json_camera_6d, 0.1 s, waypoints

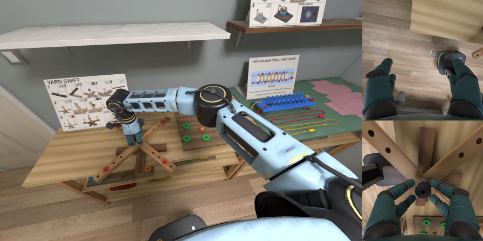R -207 87 578, 0 69 73, -21 -71 67, 29, tips 18 -22 131, 19 22 131, -19 23 131, -19 -23 131. L -611 136 295, 0 69 72, 94 -24 23, 112, tips 19 66 131, 19 -66 131, -19 -66 131, -19 66 131. Base. Head -19 46. Camera 592, 0 -69 -73
{"right": {"position": [-0.207, 0.087, 0.578], "rotation": [-0.978, 0.152, -0.144, -0.209, -0.709, 0.673], "gripper": 0.029, "thumb": [0.018, -0.022, 0.131], "index": [0.019, 0.022, 0.131], "middle": [-0.019, 0.023, 0.131], "ring": [-0.019, -0.023, 0.131]}, "left": {"position": [-0.611, 0.136, 0.295], "rotation": [-0.332, -0.684, 0.650, 0.943, -0.240, 0.229], "gripper": 0.112, "thumb": [0.019, 0.066, 0.131], "index": [0.019, -0.066, 0.131], "middle": [-0.019, -0.066, 0.131], "ring": [-0.019, 0.066, 0.131]}, "base": [0.000, 0.000, 0.000], "head": [-0.338, 0.811]}

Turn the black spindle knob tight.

{"right": {"position": [-0.208, 0.087, 0.578], "rotation": [-0.706, 0.509, -0.492, -0.708, -0.515, 0.483], "gripper": 0.029, "thumb": [0.018, -0.023, 0.131], "index": [0.019, 0.022, 0.131], "middle": [-0.019, 0.023, 0.131], "ring": [-0.019, -0.022, 0.131]}, "left": {"position": [-0.611, 0.135, 0.295], "rotation": [-0.332, -0.685, 0.649, 0.943, -0.239, 0.230], "gripper": 0.112, "thumb": [0.019, 0.066, 0.131], "index": [0.019, -0.066, 0.131], "middle": [-0.019, -0.066, 0.131], "ring": [-0.019, 0.066, 0.131]}, "base": [0.000, 0.000, 0.000], "head": [-0.354, 0.814]}
